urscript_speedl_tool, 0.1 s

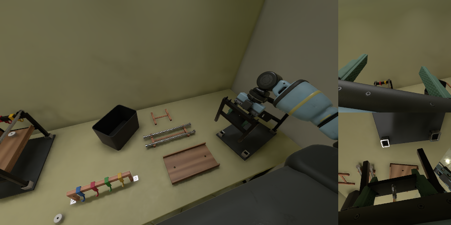R 311 467 430, -40 91 -15, 59 13 -79, 70. L -488 18 84, -23 7 97, 91 37 19, 110. Base. Head -20 44. Camera 637, 0 70 72, 100 0 0

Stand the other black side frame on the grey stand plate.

speedl(in_tool([0.102, 0.109, 0.025, -0.20, -0.43, 0.28]), a=5) # right
rq_move(117) # right
speedl(in_tool([0.000, 0.000, 0.000, 0.00, 0.00, 0.00]), a=5) # left
rq_move(0) # left
set_base([0.000, 0.000, 0.00])
set_head([0.00, 0.00])
